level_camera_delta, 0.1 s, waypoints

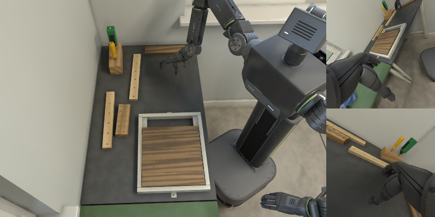R 26 1121 973, -13 99 -10, -95 -9 31, 70, tips 13 -2 105, 17 81 106, 3 81 105, -11 82 102, -23 79 90. L 401 976 227, 0 100 0, 88 0 -47, 81, tips 13 10 103, 18 -89 104, 3 -90 105, -11 -90 102, -24 -88 86. Base. Camera 1993, 0 84 54, 100 0 0

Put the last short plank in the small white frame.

R499500581500551496499t499500500m500501500r500500500l500501500 L500501500500499499500 B500500501
